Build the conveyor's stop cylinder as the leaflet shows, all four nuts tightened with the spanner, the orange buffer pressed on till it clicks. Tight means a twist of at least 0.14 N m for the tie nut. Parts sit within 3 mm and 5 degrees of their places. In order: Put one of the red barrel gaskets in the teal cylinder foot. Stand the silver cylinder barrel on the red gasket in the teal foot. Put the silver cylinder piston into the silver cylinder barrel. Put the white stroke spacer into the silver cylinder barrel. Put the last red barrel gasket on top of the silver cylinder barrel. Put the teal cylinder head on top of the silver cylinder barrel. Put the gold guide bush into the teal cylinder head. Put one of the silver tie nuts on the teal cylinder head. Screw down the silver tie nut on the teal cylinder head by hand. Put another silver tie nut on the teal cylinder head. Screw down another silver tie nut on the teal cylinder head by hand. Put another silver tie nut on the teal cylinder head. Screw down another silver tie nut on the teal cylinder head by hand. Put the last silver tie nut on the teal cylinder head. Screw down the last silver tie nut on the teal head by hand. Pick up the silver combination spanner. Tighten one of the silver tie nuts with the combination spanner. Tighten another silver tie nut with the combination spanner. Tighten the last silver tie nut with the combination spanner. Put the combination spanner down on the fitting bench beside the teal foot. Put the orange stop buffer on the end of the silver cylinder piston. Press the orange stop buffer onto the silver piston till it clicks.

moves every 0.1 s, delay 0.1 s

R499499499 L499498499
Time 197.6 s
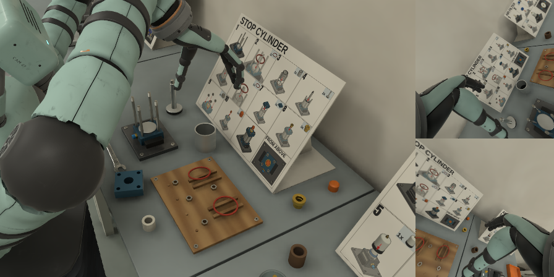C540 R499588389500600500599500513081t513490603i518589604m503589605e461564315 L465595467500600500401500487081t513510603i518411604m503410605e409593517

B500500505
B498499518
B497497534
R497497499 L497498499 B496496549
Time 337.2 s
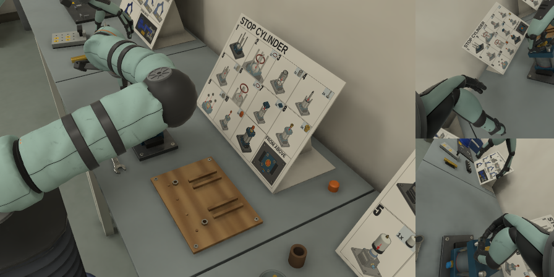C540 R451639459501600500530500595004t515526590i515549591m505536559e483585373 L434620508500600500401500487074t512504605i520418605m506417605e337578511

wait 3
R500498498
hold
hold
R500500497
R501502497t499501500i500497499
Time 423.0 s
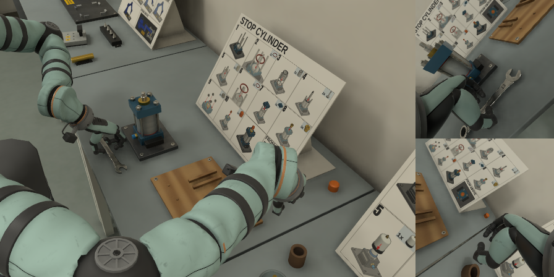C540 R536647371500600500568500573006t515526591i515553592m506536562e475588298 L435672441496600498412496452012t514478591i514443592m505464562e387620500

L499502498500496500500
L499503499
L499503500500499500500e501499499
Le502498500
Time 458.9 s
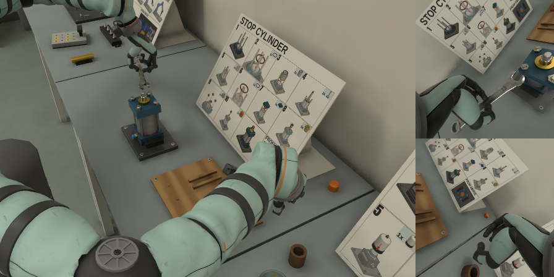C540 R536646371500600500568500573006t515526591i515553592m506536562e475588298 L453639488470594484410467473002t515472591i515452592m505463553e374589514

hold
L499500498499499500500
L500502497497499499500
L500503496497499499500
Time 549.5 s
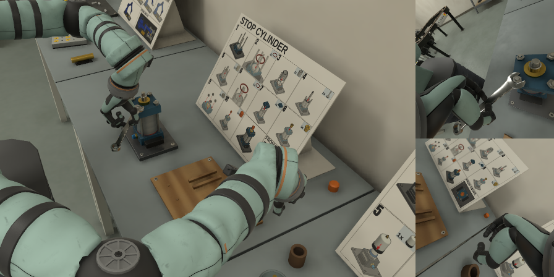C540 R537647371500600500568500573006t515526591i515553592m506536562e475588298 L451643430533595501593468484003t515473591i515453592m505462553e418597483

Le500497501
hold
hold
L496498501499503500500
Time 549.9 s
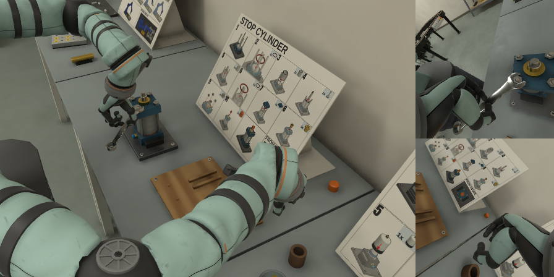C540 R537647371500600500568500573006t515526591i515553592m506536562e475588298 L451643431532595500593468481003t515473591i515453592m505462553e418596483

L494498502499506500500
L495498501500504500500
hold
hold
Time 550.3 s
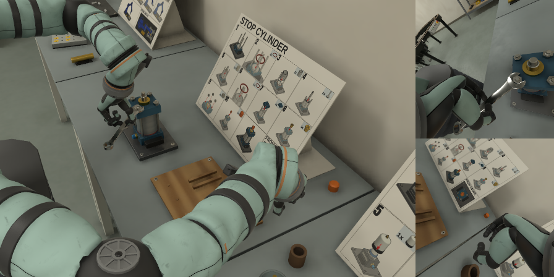C540 R537647371500600500568500573006t515526591i515553592m506536562e475588298 L450643431532595497592468476003t515473591i515453592m505462553e418596484

L496498501500503500500
L494498502500505500500e499497502
L495498502500504500500e499497502
Le500499500
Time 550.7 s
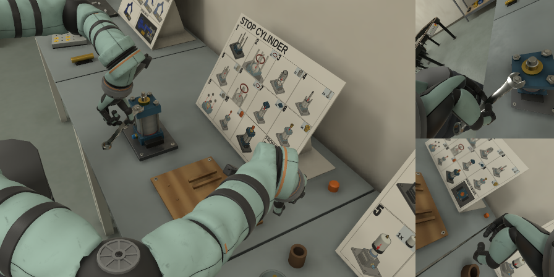C540 R537647371500600500568500573006t515526591i515553592m506536562e475588298 L449643431532595496590469471003t515473591i515453592m505462553e417595484

hold
hold
L496499501500502499500
L494499502500505499500
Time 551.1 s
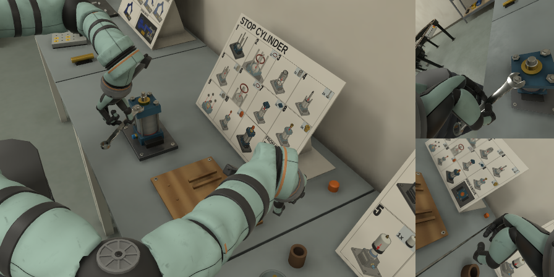C540 R537647371500600500568500573006t515526591i515553592m506536562e475588298 L449643431532595495589468469003t515474591i515453592m505462553e417595485

L495498502
hold
hold
L496498501500502500500
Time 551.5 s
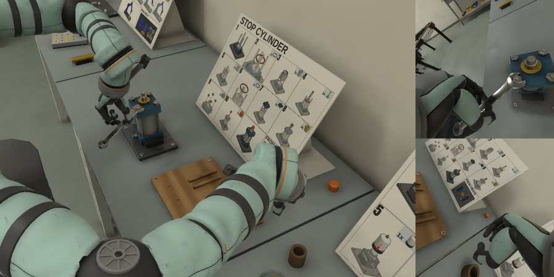C540 R537647371500600500568500573006t515526591i515553592m506536562e475588298 L448643432532595494589468466003t515474591i515453592m505462553e417595485

L495498502500504500500e499496502
L495498502500503500500e500496501
Le500499501
hold
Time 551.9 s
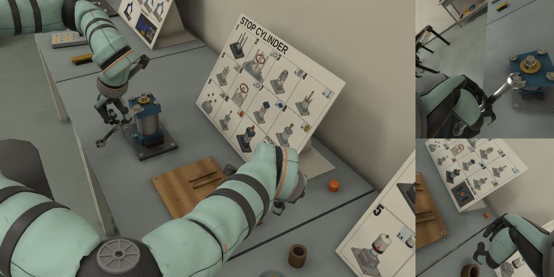C540 R537647371500600500568500573006t515526591i515553592m506536562e475588298 L447643432532595493587468463003t515474591i515453592m505462553e417594486

hold
L496498501500502500500
L495498502500504500500
hold
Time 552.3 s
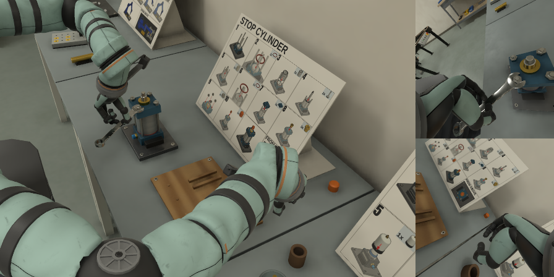C540 R537647371500600500568500573006t515526591i515553592m506536562e475588298 L447643432531595492586468460003t515474591i515453592m505463553e417594486

L497499501500501500500
hold
L497498501
hold
L496498502499502500500
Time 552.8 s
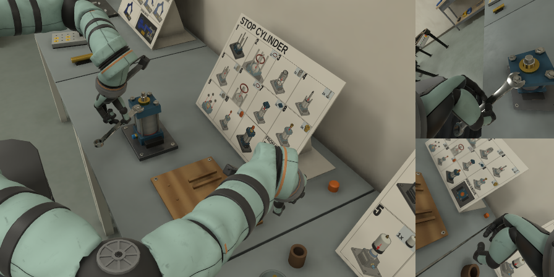C540 R537647371500600500568500573006t515526591i515553592m506536562e475588298 L447643432531595492586469459003t515474591i515454592m505462553e417594486

L495498502499504500500e498498502
L495498502500503499500e499497501
Le500499500
L497499501500500500500
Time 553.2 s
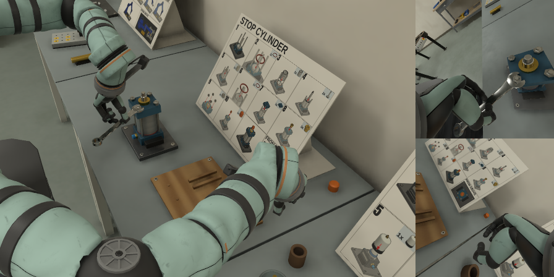C540 R537647371500600500568500573006t515526591i515553592m506536562e475588298 L446643433531595490584468456004t515474592i516454592m505463553e416593487

hold
L498498501500499500500
L500498499500494500500
L502498497500490500500
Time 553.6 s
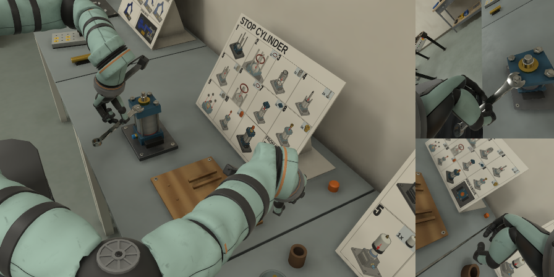C540 R537647371500600500568500573006t515526591i515553592m506536562e475588298 L447643432531595491585468459003t515474592i515453592m505462553e416593486

L501498497500493500500
L498498498
L497498498
L495497497
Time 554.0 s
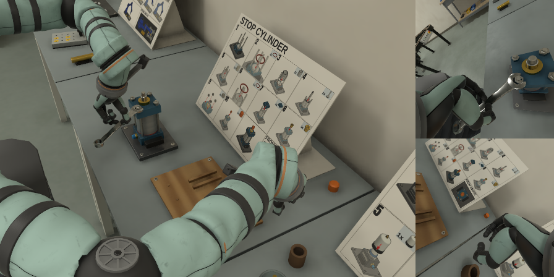C540 R537647371500600500568500573006t515526591i515553592m506536562e475588298 L447643432531595493588468464003t515473591i515453592m505462553e417592485

L494495495
L493494494
L492494494
L492494493
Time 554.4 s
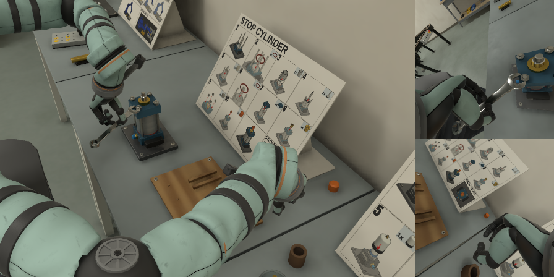C540 R537647371500600500568500573006t515526591i515553592m506536562e475588298 L445641429531595493588468464003t515473591i515453591m505462553e418590484

L495496493500497500500
L499499494500493499500
L501502493500490499500
L502503491500487499500
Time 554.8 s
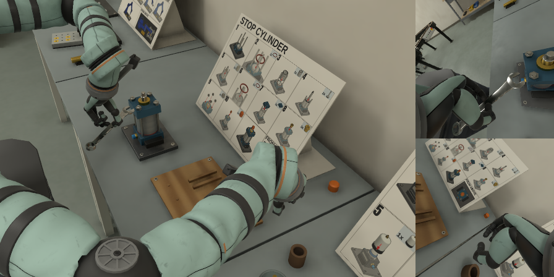C540 R537647371500600500568500573006t515526591i515553592m506536562e475588298 L444641426533594496590468471003t515473591i515453591m505462553e419590482

L502504490500484499500t500493495i501504498
L502505489499482499500
L503506489499482499500
L503506491500482499500
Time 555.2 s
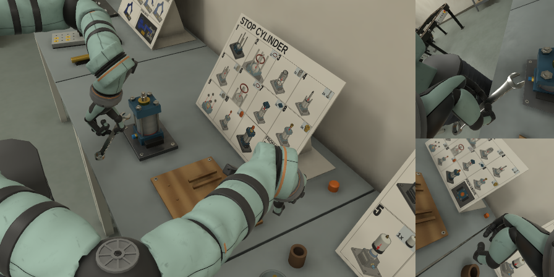C540 R537647371500600500568500573006t515526591i515553592m506536562e475588298 L445644421534594504594467494003t515473591i516453591m505462553e421592479

L504507493500481499500e501511495
L503508494500481499500
L503509496500482499500
L504509497500482500500
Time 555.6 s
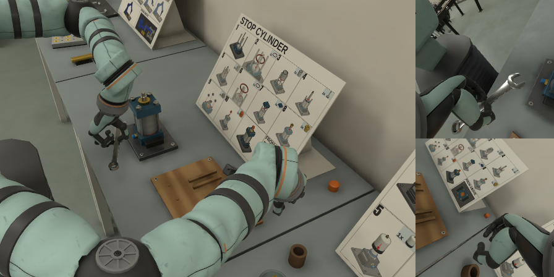C540 R537647371500600500568500573006t515526591i515553592m506536562e475588298 L447648418532594514592466521003t515473591i516453591m505462553e422596477

L504509497499481500500
L503509497499481499500
L503509497500482499500
L504509497500482500500
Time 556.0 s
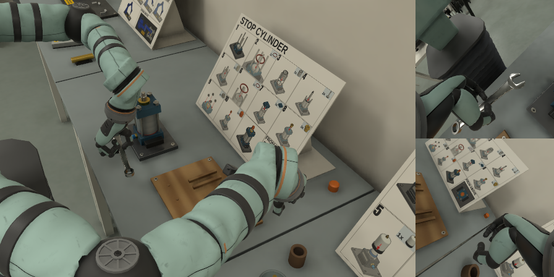C540 R537647371500600500568500573006t515526591i515553592m506536562e475588298 L450653417526594522582466547003t515473591i516453591m505462553e421599477

L504509497500481500500
L503508497500481499500
L502506498500482499500
L502504499500482500500
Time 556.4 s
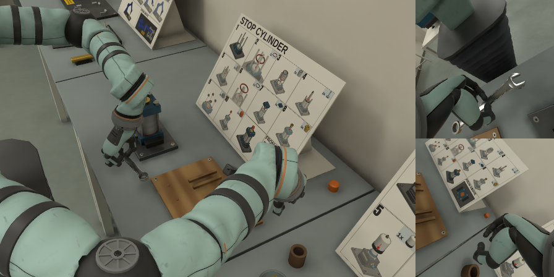C540 R537647371500600500568500573006t515526591i515553592m506536562e475588298 L452657416518594530562466570003t514473591i516453591m505462553e420602477

L501503499499482500500
L501502499499482499500
L501502500500482499500
L500501500500482500500
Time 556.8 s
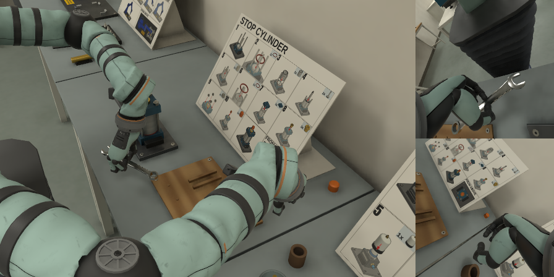C540 R537647371500600500568500573006t515526591i515553592m506536562e475588298 L452659415510594533543466584003t514473591i516453591m505462553e419603479

L500500499500484500500
L500500499500485500500e497505502
L500500500500485500500
L500501501500486499500
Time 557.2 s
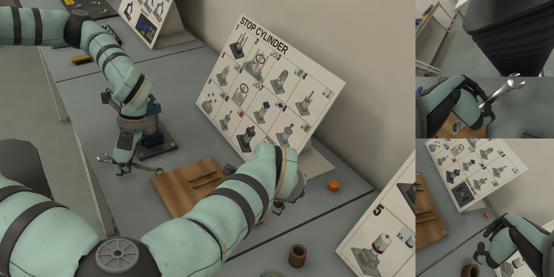C540 R537647371500600500568500573006t515526591i515553592m506536562e475588298 L453660415500594535518466592003t514473591i516453591m505462553e418604480

L500501500500486499500
L500500500500485500500
L500500500499484500500
L500500500499483500500
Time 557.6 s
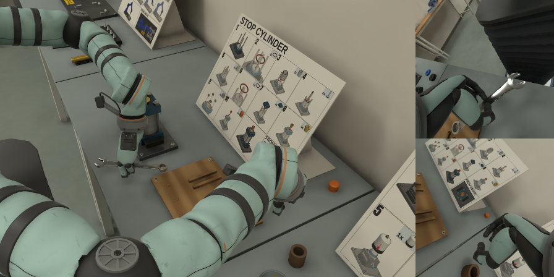C540 R537647371500600500568500573006t515526591i515553592m506536562e475588298 L453661415493594534499466594003t514473591i516453591m505462553e417604482

L499500501500482500500
L499500501500481500500
L499500501500481500500
L498500502500482500500
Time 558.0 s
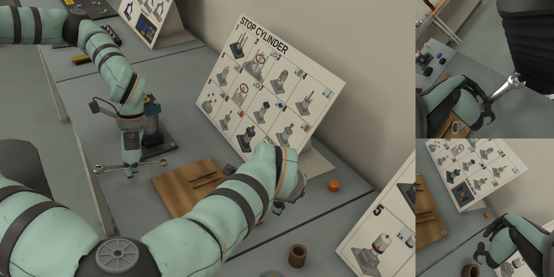C540 R537647371500600500568500573006t515526591i515553592m506536562e475588298 L453662415484594530472466590003t514473591i516453591m505462553e416603484

L498500502500482499500
L498500502500481499500
L497499502500482500500
L497499503500482500500
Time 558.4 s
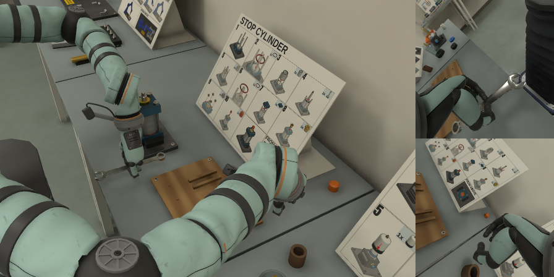C540 R537647371500600500568500573006t515526591i515553592m506536562e475588298 L452662416475594524445466576003t514473591i516453591m505462553e414602486

L496499503500481500500
L496499503500481500500
L496499503500482500500
L496499504500482500500
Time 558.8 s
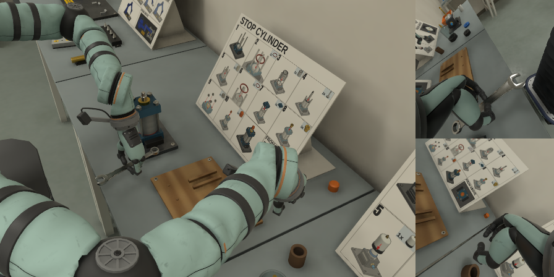C540 R537647371500600500568500573006t515526591i515553592m506536562e475588298 L451663417470594517428466560003t514473591i516453591m505462553e413601488

L495499504500481500500
L495500504500481500500
L495500505500482500500
L494499507500482499500
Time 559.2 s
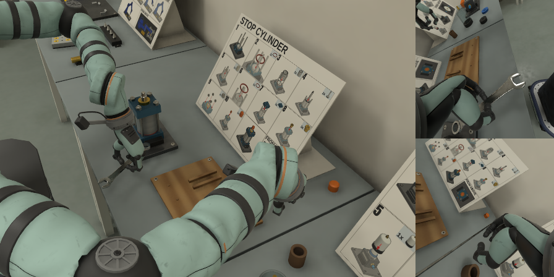C540 R537647371500600500568500573006t515526591i515553592m506536562e475588298 L449663418466594506412466534003t514473591i516453591m505462553e412600490

L492500509500481499500
L490500510499481499500
L490500511499482499500e490505509
L490500511500482499500
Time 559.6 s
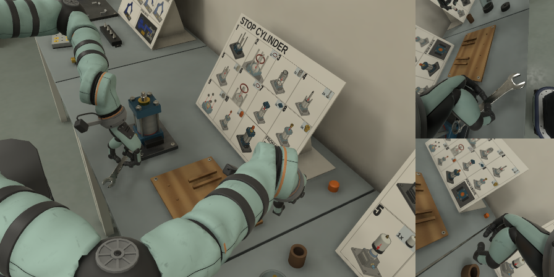C540 R537647371500600500568500573006t515526591i515553592m506536562e475588298 L446664422467594497406468511003t514473591i516453591m505462553e408601494

L489501512500481498500t501494497
L489501513500481498500
L488501514500482498500
L488502515500482498500
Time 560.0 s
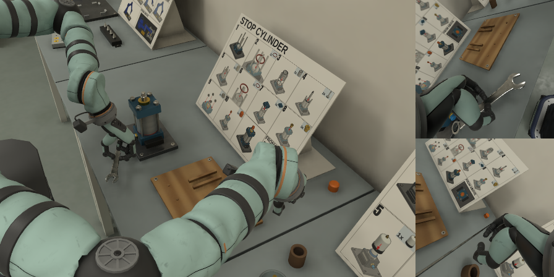C540 R537647371500600500568500573006t515526591i515553592m506536562e475588298 L442665427472595487406470483003t515473591i516453591m505462553e404602497

L487503518501483497500
L487503520502484496500
L488503519502487496500
L490503516501490496500
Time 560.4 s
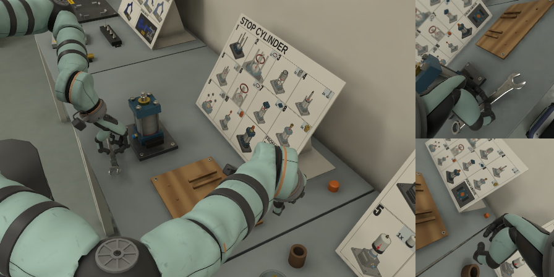C540 R536647371500600500568500573006t515526591i515553592m506536562e475588298 L437667436482597482413476458003t515473591i516453591m505462553e397603502

L493502511501493497500
L495501506501496499500
hold
L499499501
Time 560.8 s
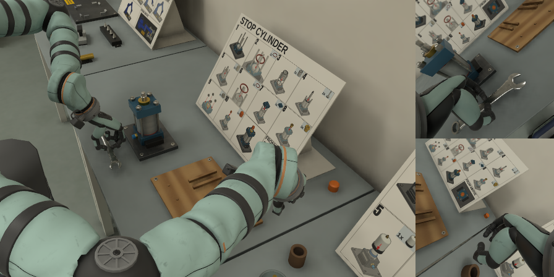C540 R537647371500600500568500573006t515526591i515553592m506536562e475588298 L435668439486597482415479451003t515473591i516453591m505462553e394604503

hold
hold
L499502500
L499506500
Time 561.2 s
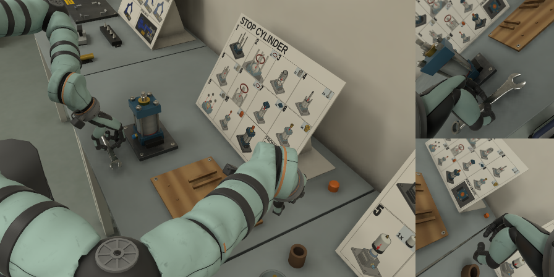C540 R536647371500600500568500573006t515526591i515553592m506536562e475588298 L436669439486597482415479451003t515473591i516453591m505462553e394604503

L498508500
L498508500500499499500
L499506500
L499504500
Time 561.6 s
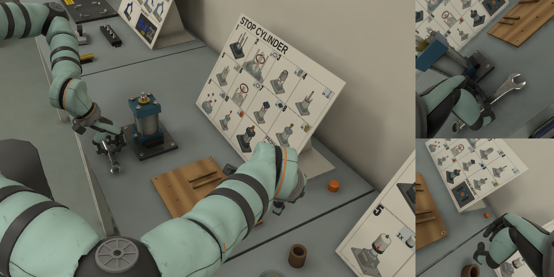C540 R536647371500600500568500573006t515526591i515553592m506536562e475588298 L435673439487597482416479450003t515473591i516453591m505462553e393607503

L499502500
hold
hold
L499498500t501495498i500503499
